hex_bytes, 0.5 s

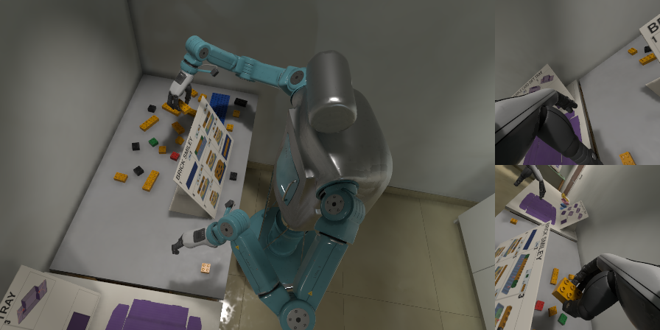R -152 912 859, 0 100 0, -67 0 -74, 26, tips 16 23 125, 22 64 126, 4 65 126. L -53 989 336, 0 100 0, 99 0 12, 96, tips 15 12 123, 21 -106 124, 4 -106 125. Base. Camera 1232, 9 83 55, 99 -11 0

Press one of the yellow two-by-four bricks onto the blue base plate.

800800800800800800E17800800800800800800800800800800800800800800800000800800800800800800800800800BCF3BD804
